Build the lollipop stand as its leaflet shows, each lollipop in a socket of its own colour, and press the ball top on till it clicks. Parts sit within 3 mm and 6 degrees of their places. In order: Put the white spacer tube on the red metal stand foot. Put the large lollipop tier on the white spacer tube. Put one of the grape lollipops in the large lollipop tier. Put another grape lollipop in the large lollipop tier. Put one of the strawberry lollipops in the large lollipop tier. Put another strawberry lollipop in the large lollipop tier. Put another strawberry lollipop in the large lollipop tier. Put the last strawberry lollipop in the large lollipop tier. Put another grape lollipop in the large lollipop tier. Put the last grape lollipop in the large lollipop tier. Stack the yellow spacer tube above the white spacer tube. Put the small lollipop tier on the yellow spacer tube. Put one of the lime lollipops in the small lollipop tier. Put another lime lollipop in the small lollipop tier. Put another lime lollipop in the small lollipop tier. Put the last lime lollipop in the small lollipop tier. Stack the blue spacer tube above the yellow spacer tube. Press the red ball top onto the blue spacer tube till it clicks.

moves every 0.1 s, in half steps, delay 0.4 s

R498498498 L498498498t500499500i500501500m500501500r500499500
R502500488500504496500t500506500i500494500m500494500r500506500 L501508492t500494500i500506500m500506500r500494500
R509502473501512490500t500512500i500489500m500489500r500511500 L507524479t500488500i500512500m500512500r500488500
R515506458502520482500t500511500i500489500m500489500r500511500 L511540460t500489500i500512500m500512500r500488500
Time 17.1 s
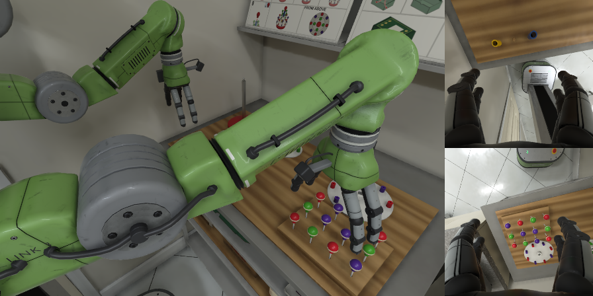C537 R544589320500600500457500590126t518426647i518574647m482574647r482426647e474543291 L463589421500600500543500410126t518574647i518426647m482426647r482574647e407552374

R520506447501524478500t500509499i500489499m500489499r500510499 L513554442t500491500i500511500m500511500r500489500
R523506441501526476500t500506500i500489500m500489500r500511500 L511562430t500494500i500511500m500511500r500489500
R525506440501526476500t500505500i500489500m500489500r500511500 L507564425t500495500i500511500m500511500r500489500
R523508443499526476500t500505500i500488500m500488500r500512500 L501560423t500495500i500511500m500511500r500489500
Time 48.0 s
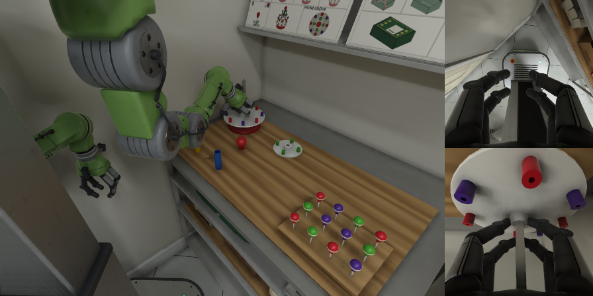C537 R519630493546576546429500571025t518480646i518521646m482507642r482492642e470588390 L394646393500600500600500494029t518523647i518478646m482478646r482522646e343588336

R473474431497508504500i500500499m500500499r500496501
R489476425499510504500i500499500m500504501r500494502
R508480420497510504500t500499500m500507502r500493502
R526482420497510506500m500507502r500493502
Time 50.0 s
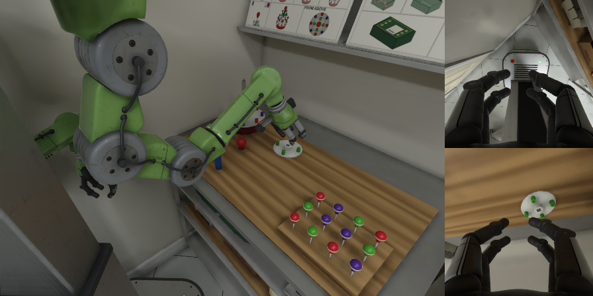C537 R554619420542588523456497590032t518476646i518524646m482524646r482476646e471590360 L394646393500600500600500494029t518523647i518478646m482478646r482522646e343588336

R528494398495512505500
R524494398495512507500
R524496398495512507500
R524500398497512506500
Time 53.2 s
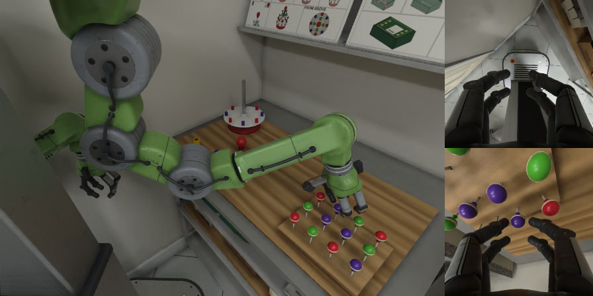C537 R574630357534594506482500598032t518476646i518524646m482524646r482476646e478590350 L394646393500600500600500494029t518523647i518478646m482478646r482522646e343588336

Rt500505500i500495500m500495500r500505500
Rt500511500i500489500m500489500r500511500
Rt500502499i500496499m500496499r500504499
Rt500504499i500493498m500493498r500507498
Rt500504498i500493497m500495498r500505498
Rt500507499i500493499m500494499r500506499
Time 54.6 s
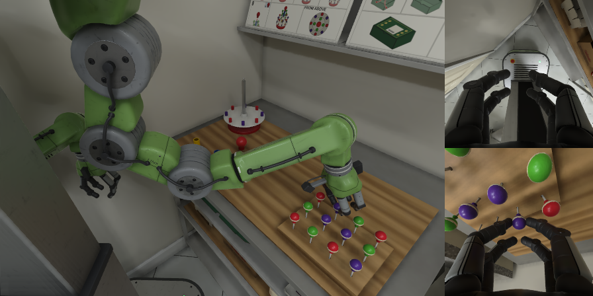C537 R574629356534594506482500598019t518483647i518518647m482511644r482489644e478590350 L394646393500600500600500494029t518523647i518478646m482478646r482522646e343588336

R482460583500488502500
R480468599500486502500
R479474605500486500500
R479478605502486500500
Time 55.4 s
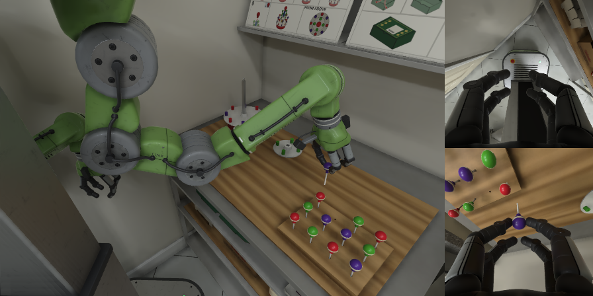C537 R569610379533594509471501596019t518483647i518518647m482510644r482489644e481584356 L394646393500600500600500494029t518523647i518478646m482478646r482523646e343588336

R479482605502486500500e517480542 Le500500500
R477482606502486500500
R477480604502486500500
R477480604502486500500
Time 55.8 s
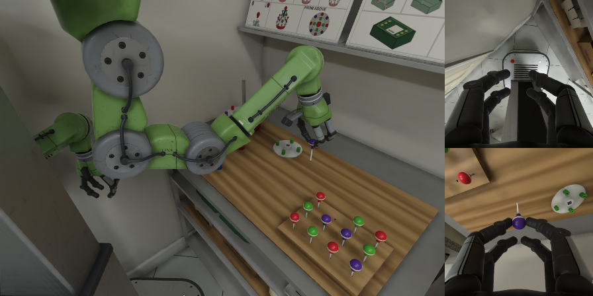C537 R565606402532594513462501592019t518483647i518518647m482510644r482489644e483581362 L394646393500600500600500494029t518523647i518478646m482478646r482523646e343588336

R477482604502486500500
R477480604502486500500
R475480604502486500500
R473480604502486500500
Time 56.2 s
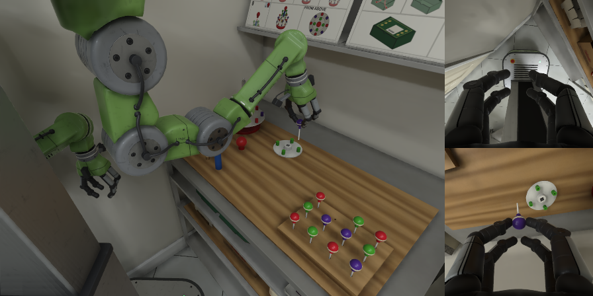C537 R560603425530594516453501588019t518483647i518518647m482510644r482489644e487577372 L394646393500600500600500494029t518523647i518478646m482478646r482522646e343588336

R468480601502486500500
R464478599502486500500
R460478598502486500500
R456480598502486500500
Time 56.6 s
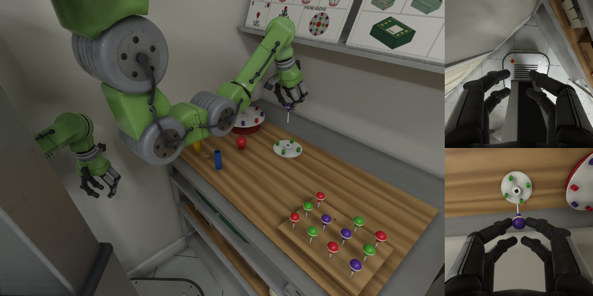C537 R555599448528594518444501583019t518483647i518518647m482510644r482489644e490572385 L394646393500600500600500494029t518523647i518478646m482478646r482522646e343588336

R451480595504486500500
R447480591504486500500
R442482588502486500500
R440486586502486500500
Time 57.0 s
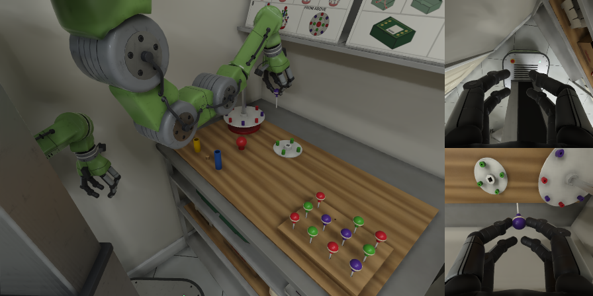C537 R548595471526594521436501577019t518483647i518518647m482510644r482489644e491565398 L394646393500600500600500494029t518523647i518478646m482478646r482522646e343588336

R440498582502486500500
R443512576502486500500
R454532564502488500500
R466548549504490500500
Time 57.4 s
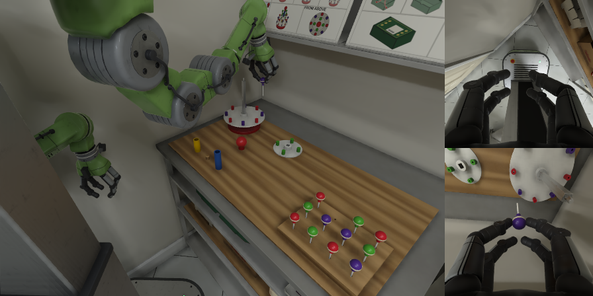C537 R537592491524594523429500570019t518483647i518518647m482510644r482489644e489556411 L394646393500600500600500494029t518523647i518478646m482478646r482522646e343588336

R476564531504490500500
R486572518502490500500
R493564507502492500500
R500546500
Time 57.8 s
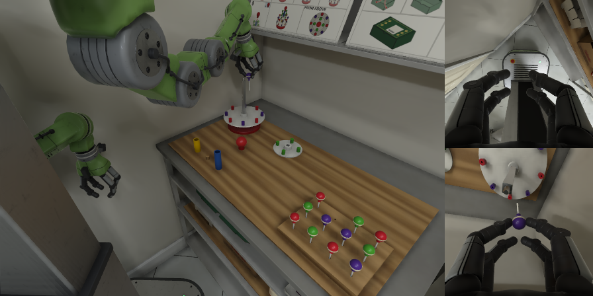C537 R525595508521594525422501563019t518483647i518518647m482510644r482489644e485549421 L394646393500600500600500494029t518523647i518478646m482478646r482522646e343588335

R502524498502498500500
hold
R500500496
hold
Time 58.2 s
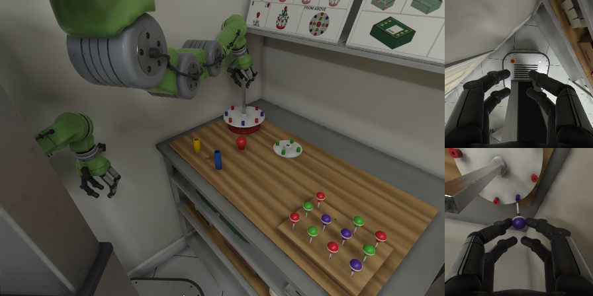C537 R521608514520594527418501558019t518483647i518518647m482510644r482489644e483552423 L394646393500600500600500494029t518523647i518478646m482478646r482522646e343588335

hold
hold
hold
hold
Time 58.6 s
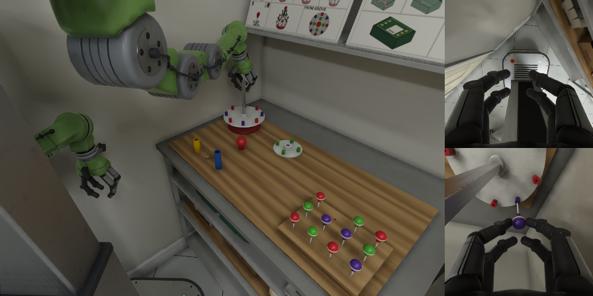C537 R521612514520594528418500557019t518483647i518518647m482510644r482489644e484553423 L394646393500600500600500494029t518523647i518478646m482478646r482522646e343588335

R499496494
hold
hold
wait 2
R496500499
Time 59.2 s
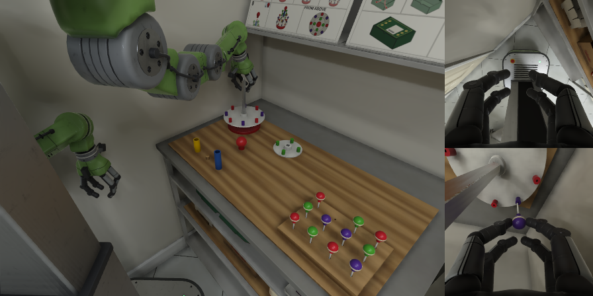C537 R521612513520594528418500557019t518483647i518518647m482510644r482489644e484553423 L394646393500600500600500494029t518523647i518478646m482478646r482523646e343588335

R496502500
R498502500
R498504498
R500506496502500502500
R501506494504500503500
R503506492506500503500
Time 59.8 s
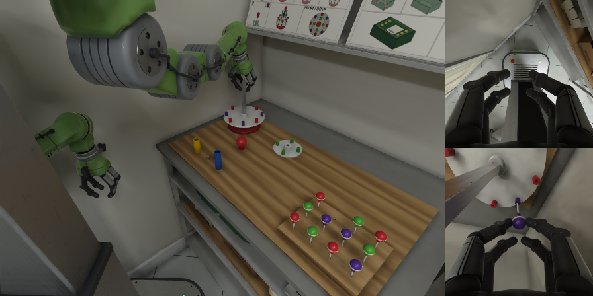C537 R521612514520594528418500557019t518483647i518518647m482510644r482489644e483553423 L394646393500600500600500494029t518523647i518478646m482478646r482522646e343588335

R503508492507500505500
R505508493507500505500
R503508496
R501510494504498501500
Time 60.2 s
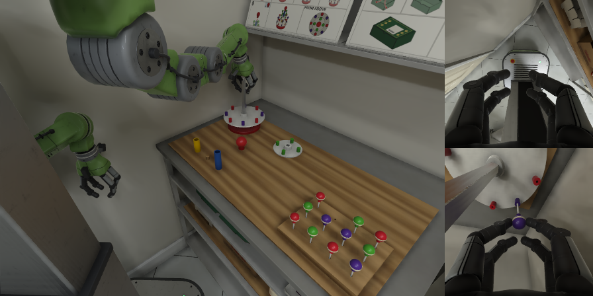C537 R521614513518594530418497557019t518483647i518518647m482510644r482489644e484556421 L394646393500600500600500494029t518523647i518478646m482478646r482522646e343588335

R500506496
R500502496502500502500
hold
hold
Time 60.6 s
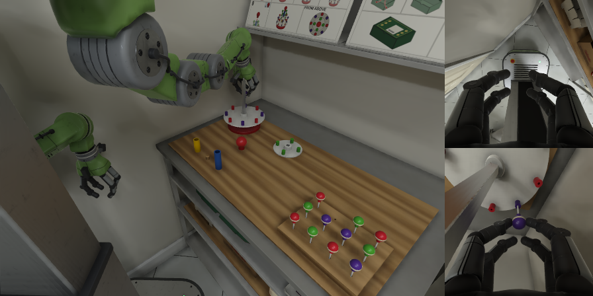C537 R522616513515593533418493557019t518483647i518518647m482510644r482489644e485559420 L394646393500600500600500494029t518523647i518478646m482478646r482523646e343588335

hold
R498498498t500502499i500495498
Rt500501500i500499500
Rt500499500i500501500m500501500r500499500
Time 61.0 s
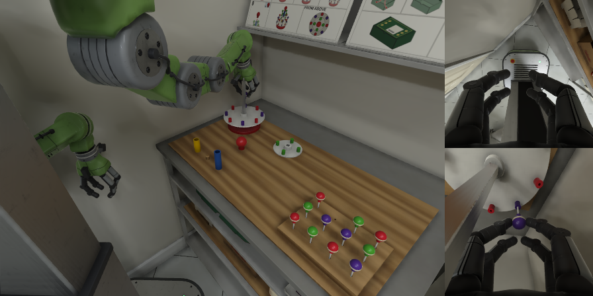C537 R522617512514593535418492556019t518483647i518518647m482510644r482489644e485560418 L394646393500600500600500494029t518523647i518478646m482478646r482522646e343588335

R500494498t500499500i500502500m500502500r500498500
R500474496t500498500i500502500m500503500r500497500
R500448496498502500500t500497500i500503500m500503500r500497500
R501424492498508500500t500495500i500505500m500508501r500492501
R504408485498510500500i500503500m500509502r500491502
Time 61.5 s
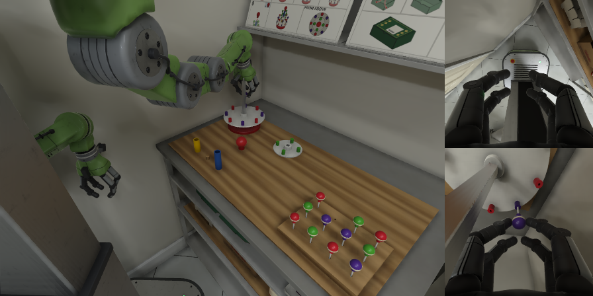C537 R522617512514593535418492556021t518482647i518519647m482511644r482489644e485560418 L394646393500600500600500494029t518523647i518478646m482478646r482522646e343588336

R509410477498510500500m500508502r500492502
R516418468498510498500m500505501r500495501
R523434455498510498500m500503501
R529446444498510500500m500502500r500498500
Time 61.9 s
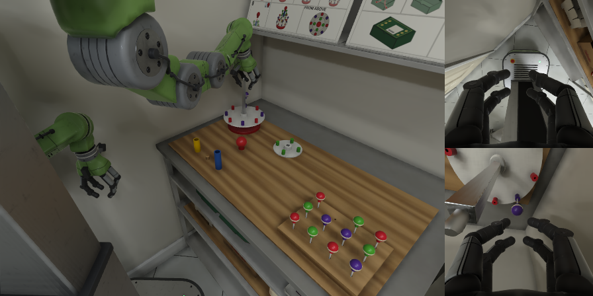C537 R523605512516593534420492559029t518478647i518523647m482516645r482484645e485558419 L394646393500600500600500494029t518523647i518478646m482478646r482523646e343588335

R534464433498510500500
R541478424498510500500
R546496414496512500500
R551508405496514500500
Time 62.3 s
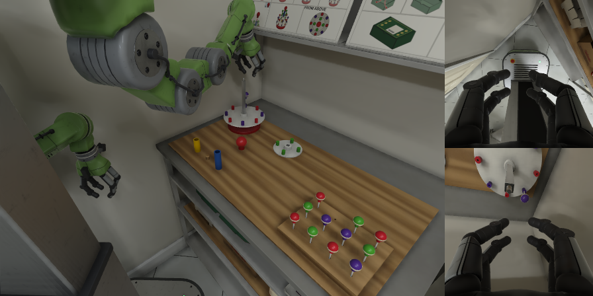C537 R527589504519593532424493565031t518476647i518524647m482523647r482477646e486554417 L394646393500600500600500494029t518523647i518478646m482478646r482522646e343588335

R552518401496514500500
R552524401498512500500
R552526403498512498500
R550528403496514499500
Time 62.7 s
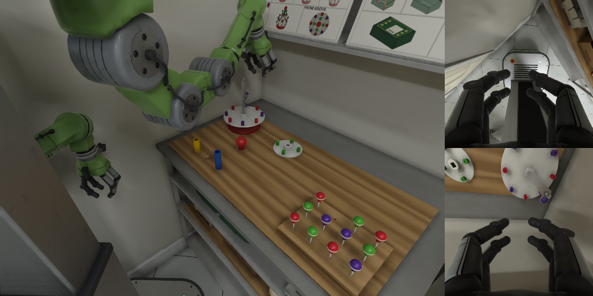C537 R536586488521593530430493571031t518476647i518524647m482524646r482476646e489559409 L394646393500600500600500494029t518523647i518478646m482478646r482523646e343588336

R548528401496514500500
R546528400496514500500
R540526398498514500500
R535526395498512498500
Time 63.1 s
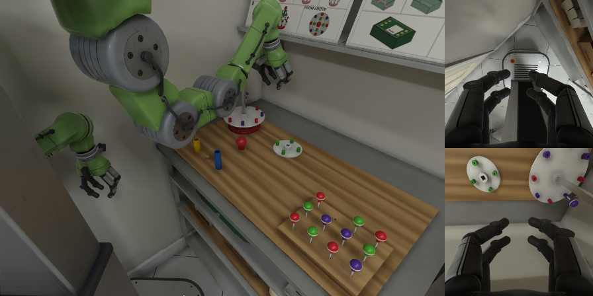C537 R548591465524593527437494578031t518476647i518524647m482524646r482476646e492569394 L394646393500600500600500494029t518523647i518478646m482478646r482523646e343588336

R531526393496512499500
R527528392496514500500
R521528393498514500500
R517528393498514500500
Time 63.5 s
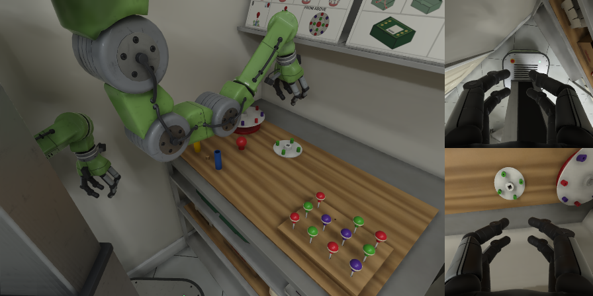C537 R557596446526593524444495583031t518476647i518524647m482524646r482476646e492574385 L394646393500600500600500494029t518523647i518478646m482478646r482522646e343588336

R513526392496514500500
R507526390496512500500
R502526389496512499500
R499526391498514498500
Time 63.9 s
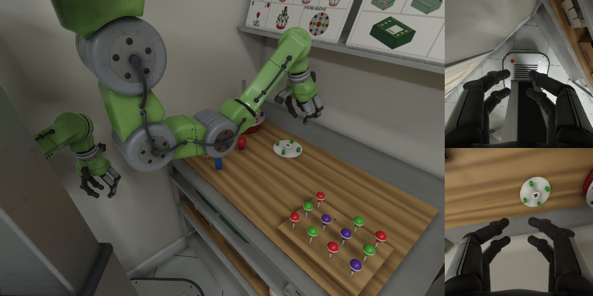C537 R563603421529594520453496588031t518476647i518524647m482524646r482476646e489582370 L394646393500600500600500494029t518523647i518478646m482478646r482522646e343588336

R497526392498514500500
R497526392496512500500
R497528392496512500500
R497528392498514500500
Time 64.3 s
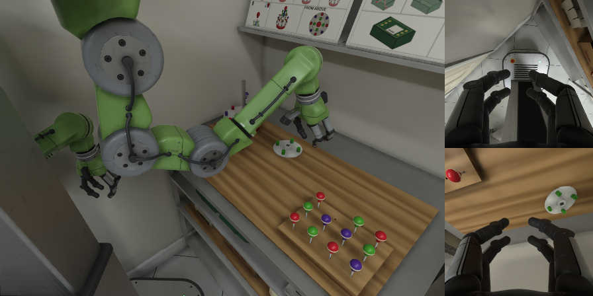C537 R564608400531594516461497592031t518476647i518524647m482524646r482476646e484585362 L394646393500600500600500494029t518523647i518478646m482478646r482522646e343588336

R497530392498514500500
R497532394496514499500
R496534400496512499500
R495538410498512500500
